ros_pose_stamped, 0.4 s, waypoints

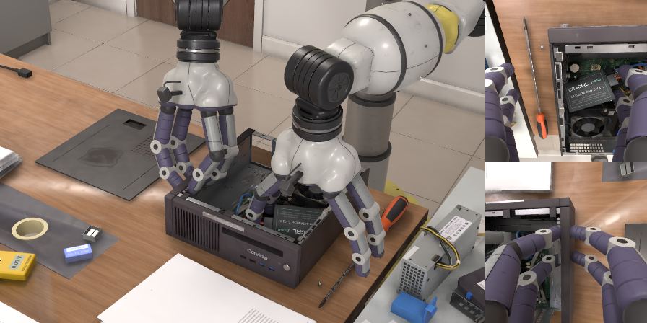R 1000 122 81, 30 21 -93, 11 -98 -19, 11, tips 29 -18 233, 29 18 233, -29 21 233, -29 -6 232. L 964 383 53, -7 1 -100, 6 -100 -2, 202, tips 29 116 234, 29 -115 234, -29 -116 235, -29 116 235. Camera 1924 924 930, -67 -50 -55, -61 79 2
right_pose: {position: {x: 0.9997, y: 0.1221, z: 0.0813}, orientation: {x: -0.981, y: -0.039, z: -0.159, w: 0.103}}
right_gripper: {position: 0.0106}
right_thumb: {thumb_x: 0.0294, thumb_y: -0.0178, thumb_z: 0.2332}
right_index: {index_x: 0.0295, index_y: 0.0184, index_z: 0.2330}
right_middle: {middle_x: -0.0295, middle_y: 0.0215, middle_z: 0.2330}
right_ring: {ring_x: -0.0295, ring_y: -0.0058, ring_z: 0.2317}
left_pose: {position: {x: 0.9640, y: 0.3826, z: 0.0534}, orientation: {x: -0.999, y: -0.030, z: 0.037, w: 0.008}}
left_gripper: {position: 0.2017}
left_thumb: {thumb_x: 0.0293, thumb_y: 0.1156, thumb_z: 0.2343}
left_index: {index_x: 0.0295, index_y: -0.1152, index_z: 0.2344}
left_middle: {middle_x: -0.0295, middle_y: -0.1156, middle_z: 0.2349}
left_ring: {ring_x: -0.0295, ring_y: 0.1156, ring_z: 0.2346}

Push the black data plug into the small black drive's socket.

right_pose: {position: {x: 1.0002, y: 0.1228, z: 0.0843}, orientation: {x: -0.980, y: -0.038, z: -0.163, w: 0.112}}
right_gripper: {position: 0.0000}
right_thumb: {thumb_x: 0.0295, thumb_y: 0.0141, thumb_z: 0.2155}
right_index: {index_x: 0.0295, index_y: -0.0209, index_z: 0.2130}
right_middle: {middle_x: -0.0295, middle_y: -0.0170, middle_z: 0.2139}
right_ring: {ring_x: -0.0295, ring_y: 0.0222, ring_z: 0.2175}
left_pose: {position: {x: 0.9628, y: 0.3850, z: 0.0508}, orientation: {x: -0.999, y: -0.030, z: 0.037, w: 0.008}}
left_thumb: {thumb_x: 0.0303, thumb_y: 0.1148, thumb_z: 0.2352}
left_index: {index_x: 0.0295, index_y: -0.1151, index_z: 0.2345}
left_middle: {middle_x: -0.0295, middle_y: -0.1157, middle_z: 0.2352}
left_ring: {ring_x: -0.0295, ring_y: 0.1150, ring_z: 0.2345}
